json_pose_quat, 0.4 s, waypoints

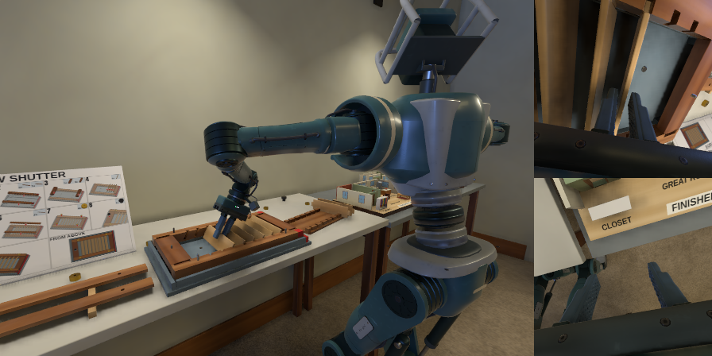R 328 -374 162, 0 0 -100, 10 -100 0, 63. L 352 485 52, -8 49 -87, -13 86 50, 16. Base. Camera -391 695 388, 87 -45 -19, -46 -89 0
{"right": {"position": [0.328, -0.374, 0.162], "rotation": [0.002, 0.999, 0.050, 0.001], "gripper": 0.063}, "left": {"position": [0.352, 0.485, 0.052], "rotation": [0.020, 0.073, -0.963, -0.257], "gripper": 0.016}, "base": [0.000, 0.000, 0.000]}

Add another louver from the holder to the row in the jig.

{"right": {"position": [0.329, -0.374, 0.162]}, "left": {"position": [0.354, 0.460, 0.085], "rotation": [0.014, 0.054, -0.966, -0.254]}}
